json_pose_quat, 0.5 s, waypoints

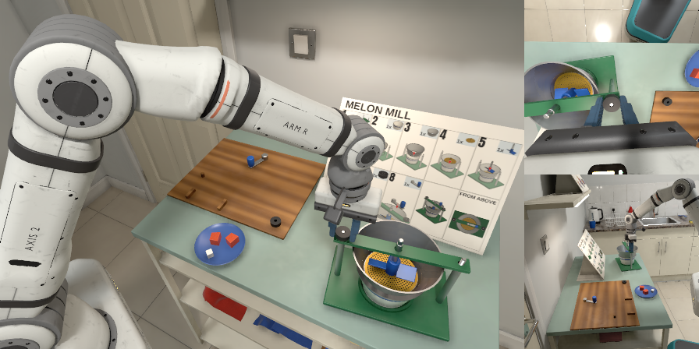R 577 -211 167, 1 -1 -100, -44 90 -1, 29. Base. Camera 224 -432 693, 45 60 -66, 75 -66 -8
{"arm": {"position": [0.577, -0.211, 0.167], "rotation": [0.002, -0.225, 0.974, -0.003], "gripper": 0.029}, "base": [0.000, 0.000, 0.000]}

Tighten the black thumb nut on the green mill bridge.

{"arm": {"position": [0.578, -0.210, 0.168], "rotation": [0.002, -0.262, 0.965, -0.003], "gripper": 0.042}}
